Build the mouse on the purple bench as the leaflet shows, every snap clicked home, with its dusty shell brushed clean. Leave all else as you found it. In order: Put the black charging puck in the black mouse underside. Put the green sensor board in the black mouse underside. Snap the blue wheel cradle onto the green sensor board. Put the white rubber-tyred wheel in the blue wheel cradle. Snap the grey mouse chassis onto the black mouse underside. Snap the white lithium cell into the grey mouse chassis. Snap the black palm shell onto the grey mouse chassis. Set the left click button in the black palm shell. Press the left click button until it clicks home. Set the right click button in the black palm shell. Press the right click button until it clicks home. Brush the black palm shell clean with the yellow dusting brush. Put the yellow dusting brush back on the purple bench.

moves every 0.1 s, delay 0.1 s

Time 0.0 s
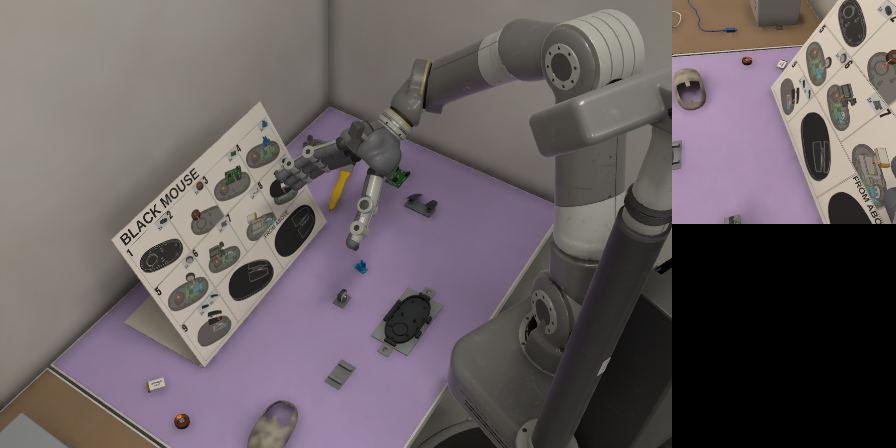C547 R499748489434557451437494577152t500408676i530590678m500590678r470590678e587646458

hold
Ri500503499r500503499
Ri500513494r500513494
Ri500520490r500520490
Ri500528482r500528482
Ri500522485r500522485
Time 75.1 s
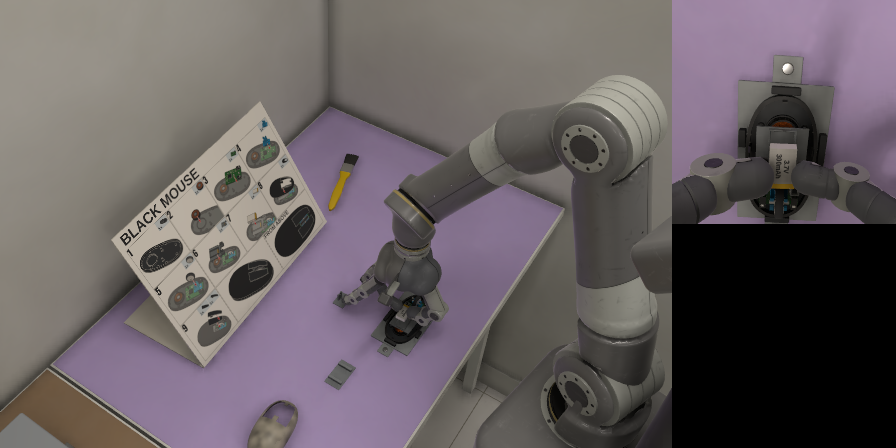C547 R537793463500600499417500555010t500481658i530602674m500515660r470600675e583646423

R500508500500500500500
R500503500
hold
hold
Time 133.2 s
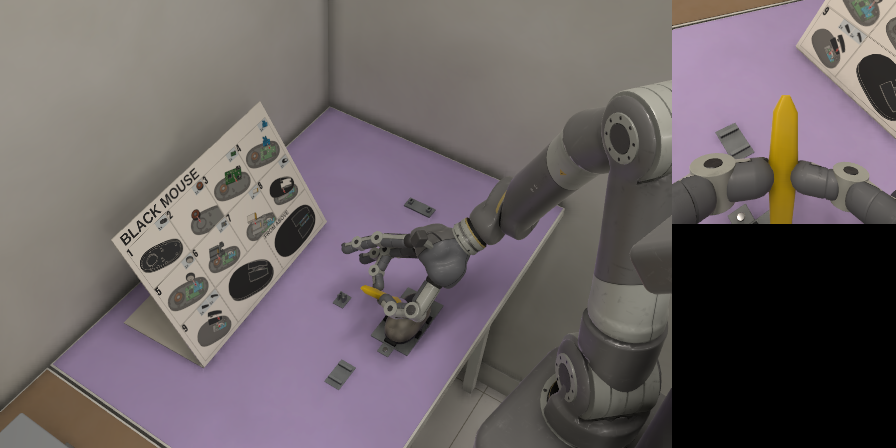C547 R522769455422560482469488594010t500481657i530595676m500515660r470594677e596644419

R485500493
R491501496499500500500
R497500499
hold
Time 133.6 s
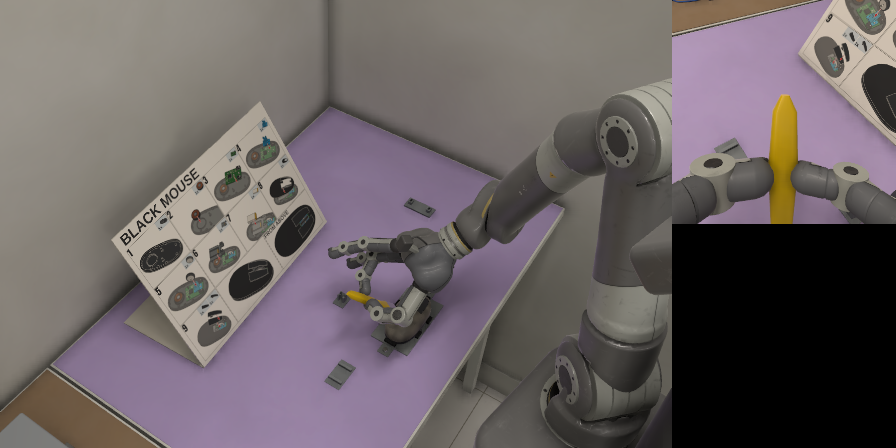C547 R518769453423560481468489594010t500481657i530595676m500515660r470594677e595644419

hold
hold
hold
R512498508499500502500
R523497516498501503500
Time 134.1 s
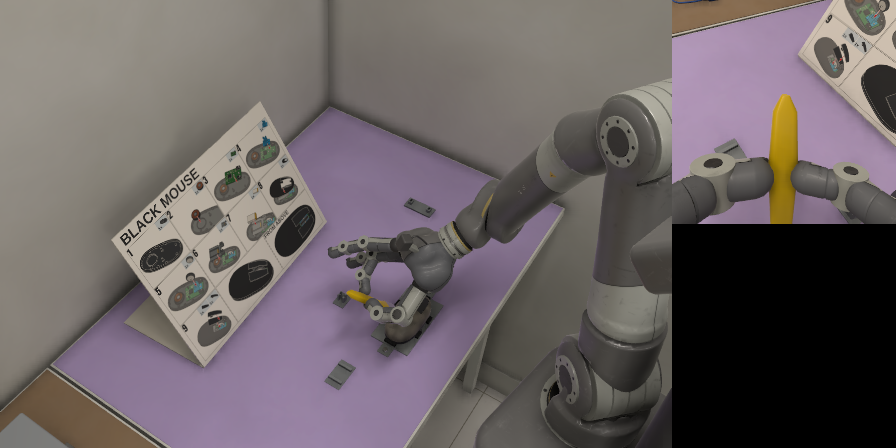C547 R519769454422560481468488594010t500481657i530595676m500515660r470594677e596644420

R518500513498501503500
R505503503
R493503496
R487500494
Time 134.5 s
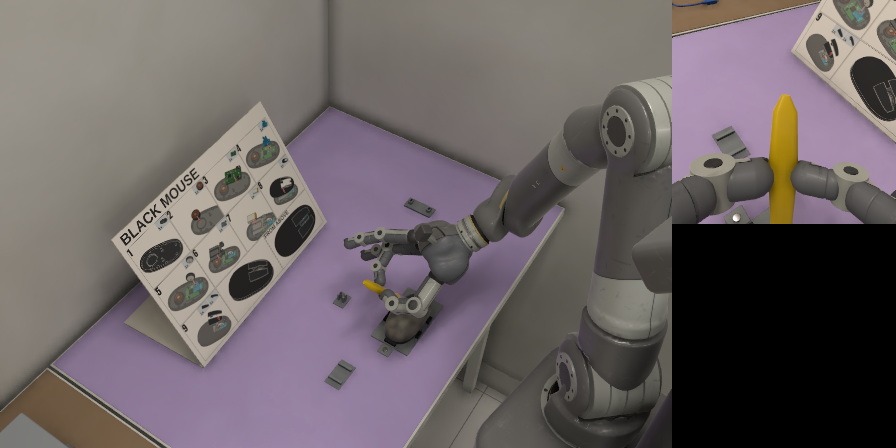C547 R524769457420557481470489595010t500481657i530595676m500515660r470594677e596645423

R485500493
R484501492
R484503492
R487503493
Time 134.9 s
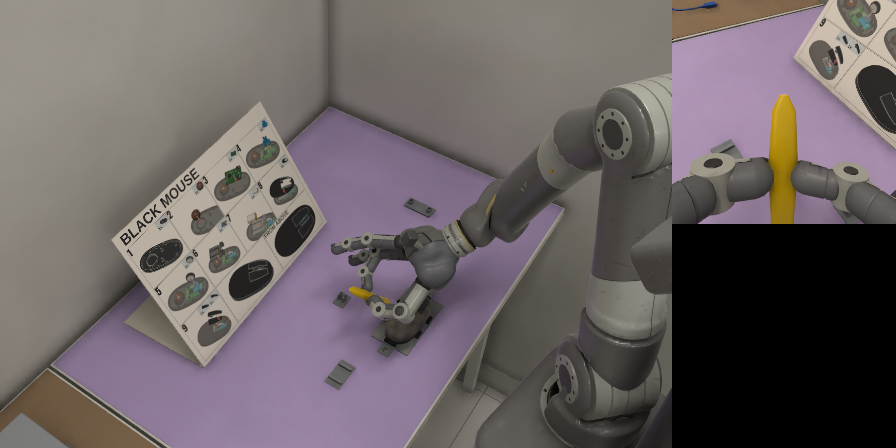C547 R517769454420557481469489595010t500481657i530595676m500515660r470594677e595645423

R501497498500500500500
R515490503
R524493507
R526501509
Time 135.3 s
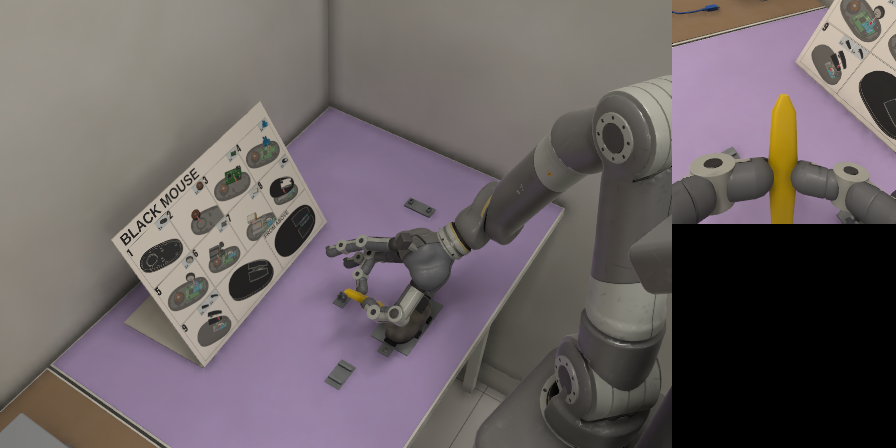C547 R521767454420558481469489595010t500481657i530595676m500515660r470594677e596644419

R516505507
R504505502
R493503497
R487500495
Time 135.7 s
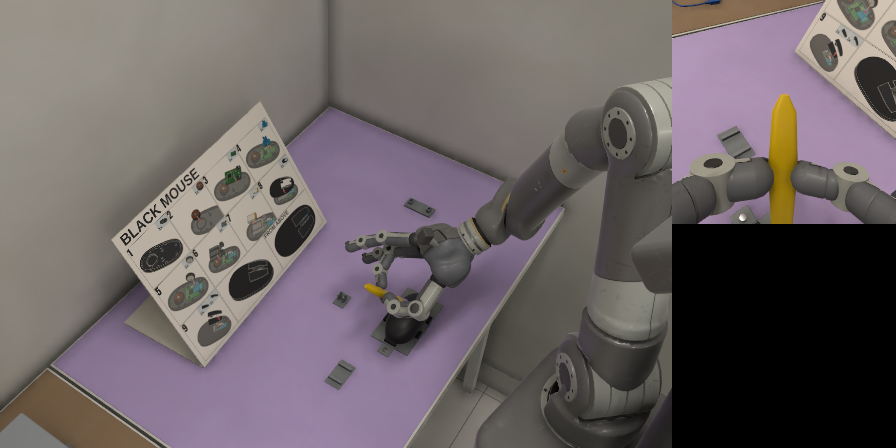C547 R523769456420557481469489595010t500481657i530595676m500515660r470594677e597645422

R484500494
R483501493500499500500
R485503494
R491502496
